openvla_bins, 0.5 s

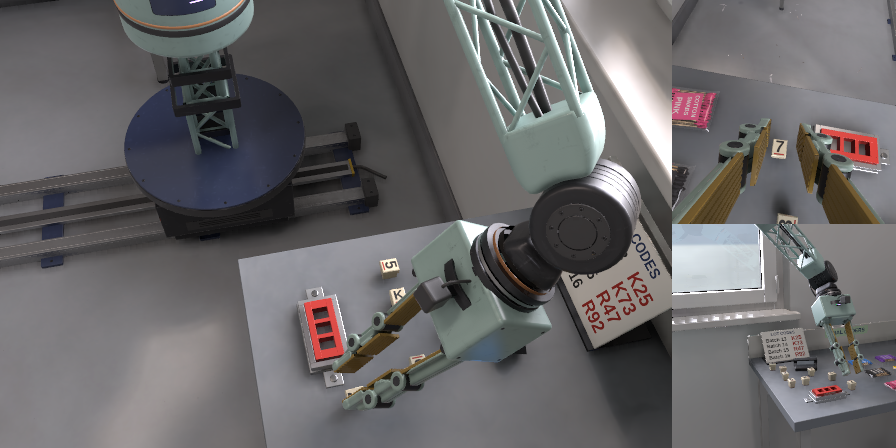R 28 184 790, -57 57 59, -25 -81 53, 35. Camera 836, 1 -56 -83

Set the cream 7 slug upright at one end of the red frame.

129 135 137 128 128 128 50
